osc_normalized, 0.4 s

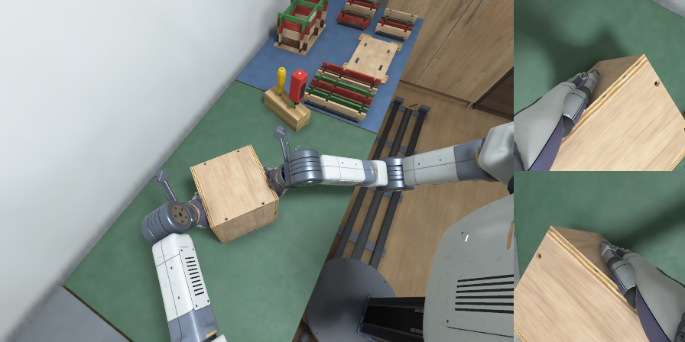R 561 -48 136, 69 58 -44, -5 -56 -82, 29, tips 53 105 75, 27 143 98, 4 154 102, -18 145 97, -39 123 85. L 601 4 138, -41 -81 -43, -53 -17 83, 30, tips 54 -105 74, 27 -144 96, 4 -154 101, -18 -146 97, -40 -123 83. Base. Camera 376 175 773, 26 -40 -88, -87 -49 -3

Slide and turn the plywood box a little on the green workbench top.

[-0.251, -0.115, 0.011, 0.001, -0.005, -0.339, 0.36, 0.012, -0.004, -0.002, 0.000, 0.004, -0.014, 0.000, 0.000, 0.000, 0.000, 0.000, 0.000, -0.003, 0.004, -0.002, -0.210, -0.160, 0.012, -0.006, 0.003, -0.332, 0.38, 0.000, 0.000, 0.000, -0.002, -0.001, 0.007, -0.002, 0.006, 0.004, 0.000, 0.004, -0.002, 0.002, 0.009, 0.023, 0.000, 0.000, 0.000]
